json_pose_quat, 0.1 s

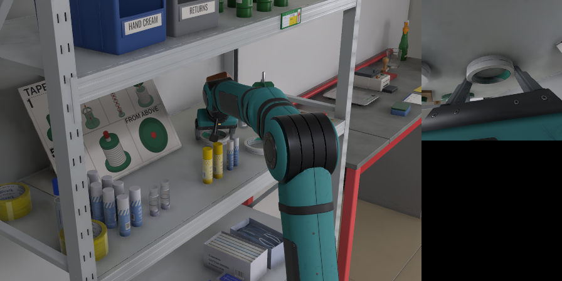R 604 -699 16, 32 -52 -79, 85 53 0, 91. Base. Camera -65 787 715, 38 -83 -40, -91 -41 0
{"arm": {"position": [0.604, -0.699, 0.016], "rotation": [0.285, 0.461, 0.826, -0.158], "gripper": 0.091}, "base": [0.000, 0.000, 0.000]}

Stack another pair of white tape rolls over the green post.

{"arm": {"position": [0.604, -0.699, 0.030], "rotation": [0.284, 0.461, 0.826, -0.158], "gripper": 0.085}}
